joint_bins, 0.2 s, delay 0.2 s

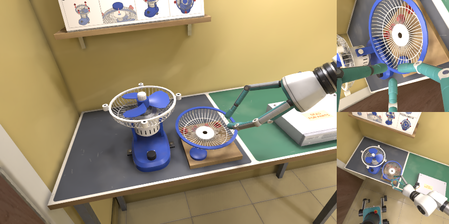R joints 52 95 -96 120 -100 1 23, 418 -294 131, 64 42 -65, -76 21 -62, 20, tips 0 -17 199, 14 8 199, -14 8 199. Torso joints 419. Base. Camera 182 62 454, 69 -45 -57, -59 -80 -8

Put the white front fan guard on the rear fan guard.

110 107 114 116 140 69 95 32 128 128 128 128 128 128 128 128 128 128 128 128 128
